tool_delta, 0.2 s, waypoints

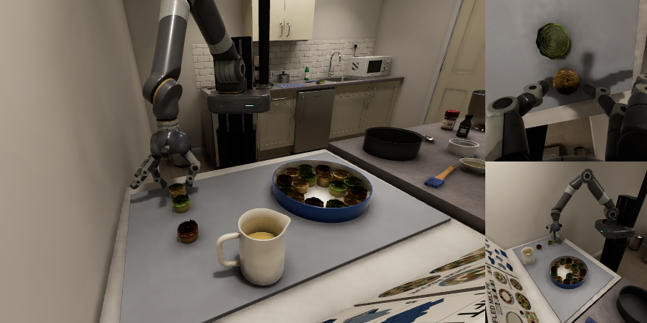R -228 367 637, -4 100 0, -100 -4 -8, 57, tips 0 -41 176, 30 119 162, 0 39 178, -30 125 157. Base. Camera 435, -2 43 90, 100 4 0

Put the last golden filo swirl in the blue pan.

R500500508500500500494t500505500i500506494m500495500r500500501 B500500500
